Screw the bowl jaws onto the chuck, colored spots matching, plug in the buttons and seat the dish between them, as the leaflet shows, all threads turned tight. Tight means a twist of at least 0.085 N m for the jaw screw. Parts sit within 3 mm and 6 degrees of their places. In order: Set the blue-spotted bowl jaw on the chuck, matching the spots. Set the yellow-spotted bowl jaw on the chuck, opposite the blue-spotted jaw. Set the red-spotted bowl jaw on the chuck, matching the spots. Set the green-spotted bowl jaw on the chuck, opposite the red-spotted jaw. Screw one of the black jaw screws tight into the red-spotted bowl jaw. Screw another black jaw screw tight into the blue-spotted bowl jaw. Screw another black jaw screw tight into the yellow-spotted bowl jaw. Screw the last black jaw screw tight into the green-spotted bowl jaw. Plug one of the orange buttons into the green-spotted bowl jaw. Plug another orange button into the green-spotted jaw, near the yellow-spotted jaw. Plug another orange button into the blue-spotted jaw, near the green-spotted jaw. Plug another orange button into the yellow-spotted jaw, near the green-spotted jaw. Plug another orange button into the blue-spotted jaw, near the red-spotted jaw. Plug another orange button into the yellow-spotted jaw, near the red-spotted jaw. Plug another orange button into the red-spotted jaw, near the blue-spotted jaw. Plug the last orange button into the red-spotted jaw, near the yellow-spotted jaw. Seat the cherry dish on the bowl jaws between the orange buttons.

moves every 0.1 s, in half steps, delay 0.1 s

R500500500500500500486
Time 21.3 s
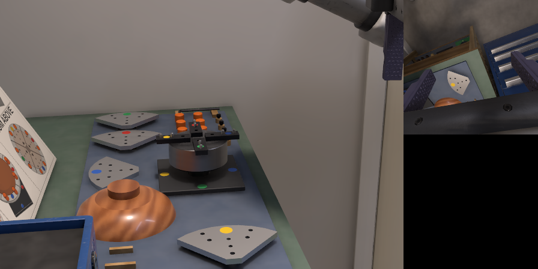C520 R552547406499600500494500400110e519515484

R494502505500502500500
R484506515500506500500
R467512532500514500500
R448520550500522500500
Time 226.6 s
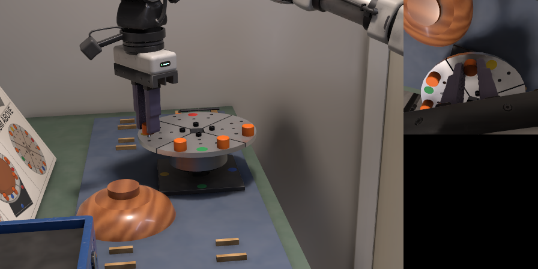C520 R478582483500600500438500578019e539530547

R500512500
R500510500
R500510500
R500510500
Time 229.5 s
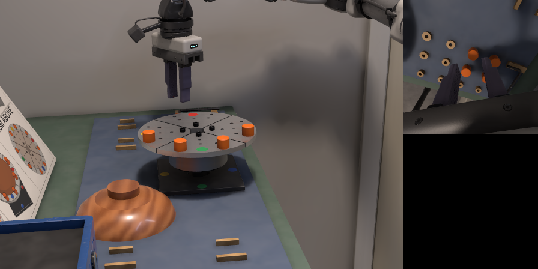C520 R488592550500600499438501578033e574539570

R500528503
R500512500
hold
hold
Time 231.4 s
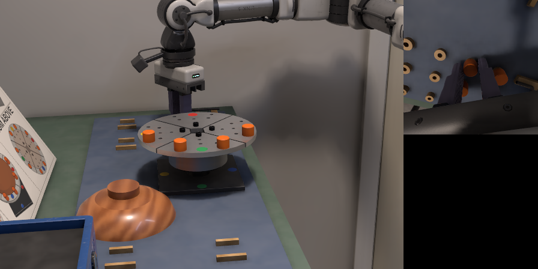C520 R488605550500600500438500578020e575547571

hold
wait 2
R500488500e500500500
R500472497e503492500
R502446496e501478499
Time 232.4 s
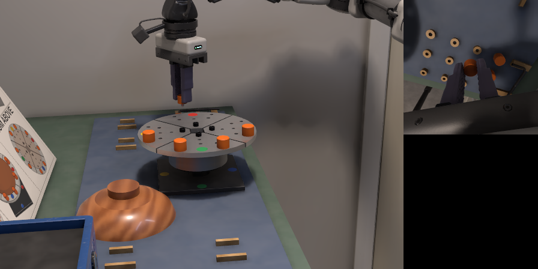C520 R490588546500600500438500579019e576540571

R555450409
R561478401
R563492397
R563500394
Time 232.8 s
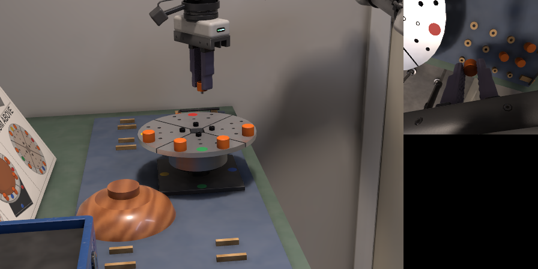C520 R501579528499600501438499578019e579533570

R563500397
R558502406
R549506420
R531514448
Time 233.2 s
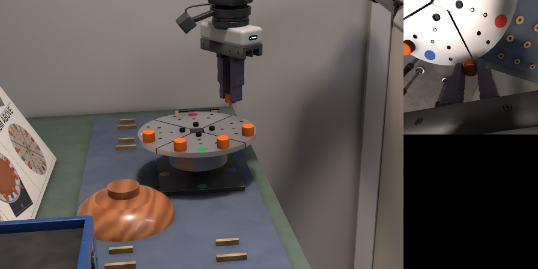C520 R513579508499600501438499578019e579529569

R514520474
R503516492
hold
hold
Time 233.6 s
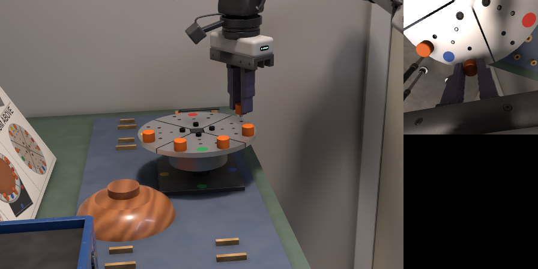C520 R516582503500600500438499578019e577529569

hold
R500502500
R500506500
R501510499
R500510500
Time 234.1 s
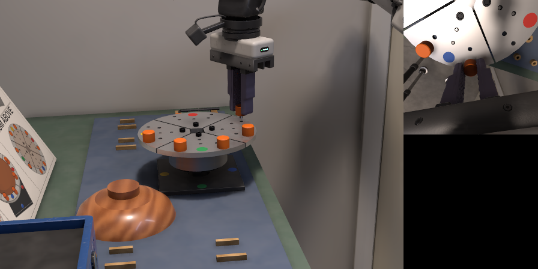C520 R516583503500600500438500578019e577530569

R500512500
R500512500
R500512500
R500508500
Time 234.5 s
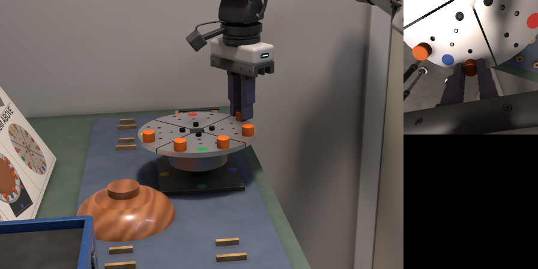C520 R516585503500600500438499578019e577531569

hold
R500502500
hold
R500502500499500499510
R500502500499500499507
hold
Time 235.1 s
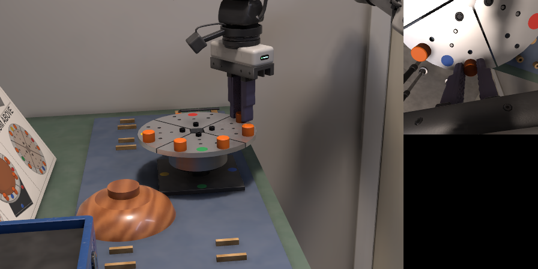C520 R516586503500600500438500578019e577531569

hold
hold
R500492500
R500480500
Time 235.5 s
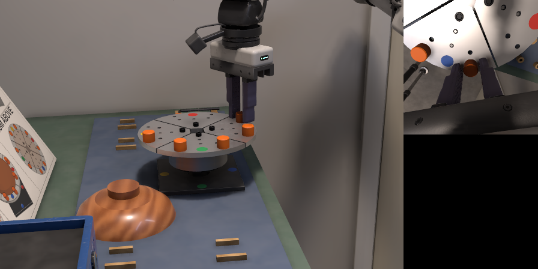C520 R516586503500600500438500578026e577531569

R495466513
R487456531501500501507
R477464561
R465482589
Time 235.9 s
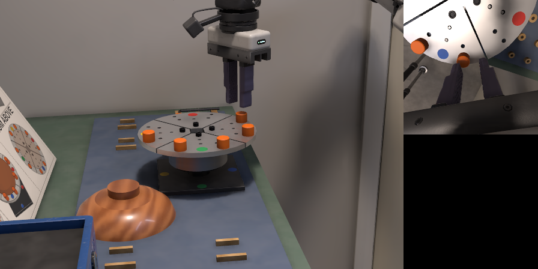C520 R515579507499600500438500578026e579529569

R458498606
R457502610
R458504611
R457510610
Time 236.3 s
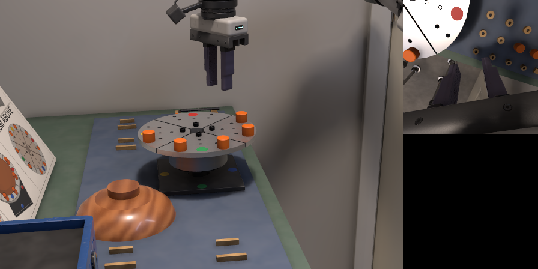C520 R507578528500600500438500579033e584532571

R460532602
R465556589
R476574565
R484578539
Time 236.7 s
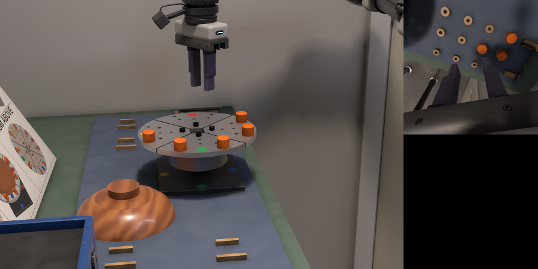C520 R499585548500600499438501579033e585537572

R494566517e496540504
R497546506
R500524500
hold
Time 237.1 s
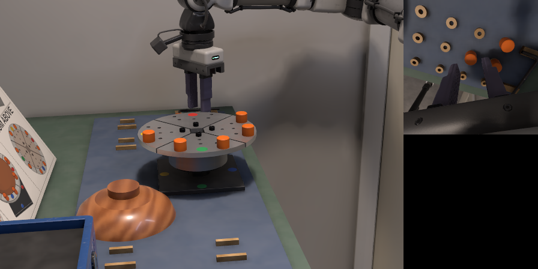C520 R498597551500600499438500578033e585545573

hold
hold
R500508500
R500518500
R500526500
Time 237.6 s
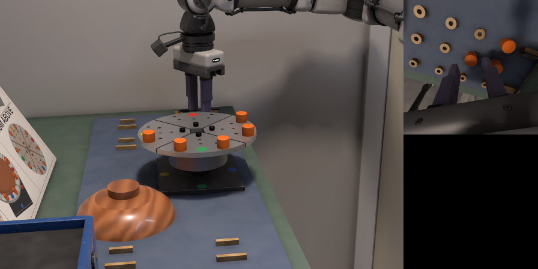C520 R498598551500600500438500578033e585545573

R499528501
R500526500
R500520500
R500510500
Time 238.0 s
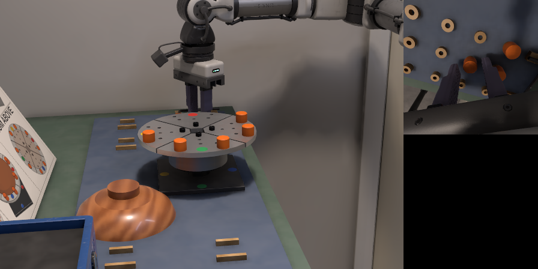C520 R498604551500600500438500578033e585548574

hold
hold
R500500500500500500477
hold
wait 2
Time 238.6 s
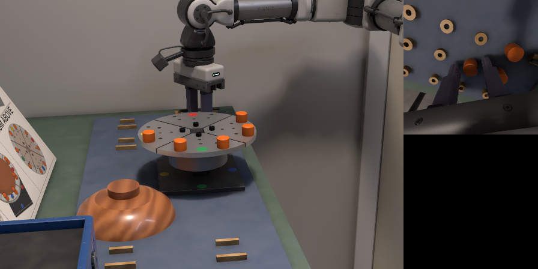C520 R498605551500600500438500578033e585548574

hold
hold
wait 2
R500488500
R499472499
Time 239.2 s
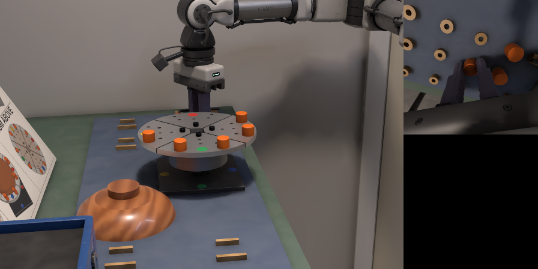C520 R498605551500600500438500578019e585548574

R497444494
R495424486
R486408467
R476408444
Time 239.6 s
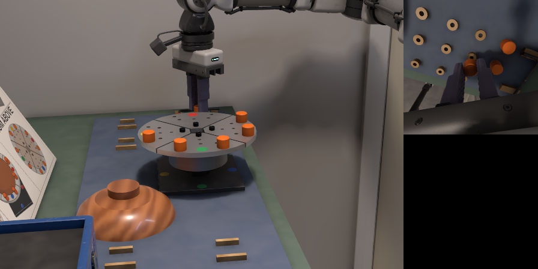C520 R497595550500600500438500579019e584543573

R466428418
R458454400
R454476390
R453490386
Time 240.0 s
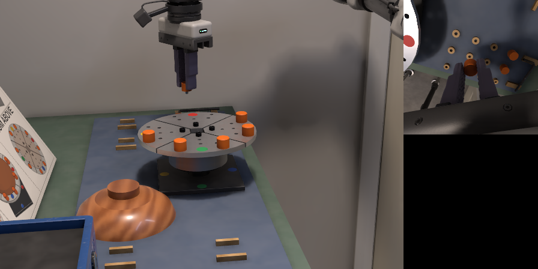C520 R491580535500600500438500578019e573534569

R454500385
R454502387
R458502398
R464504413
